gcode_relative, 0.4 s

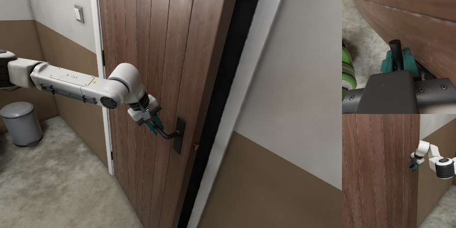R 312 -588 1006, -25 -43 -87, -17 -86 47, 20. Camera -68 -193 1442, 53 -64 -56, -72 -69 11

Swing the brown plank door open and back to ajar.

G91 G1 X0.4 Y0.1 Z0.6 A0.0 B0.0 C0.0 S48.3
